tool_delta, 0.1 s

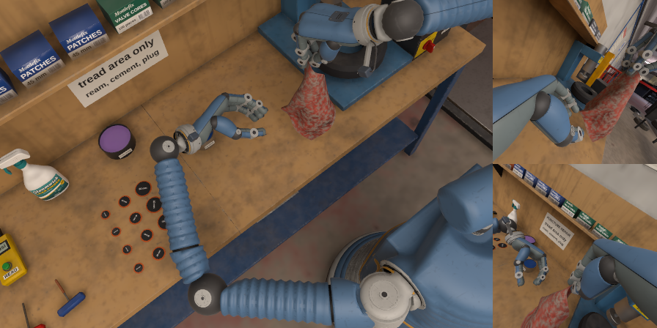R 80 912 745, -19 97 15, -79 -25 56, 0, tips 21 66 197, 37 79 199, 7 80 198, -22 81 194. L -66 1121 688, 89 45 0, -3 4 -100, 45, tips 26 -39 198, 37 -110 200, 7 -110 199, -22 -111 194. Camera 2170, -8 90 43, 100 9 0

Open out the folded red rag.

R499501501501505482500t508524492i499486495m501495498r500500500 L499472512482505508501t500500500i500500500m500500500
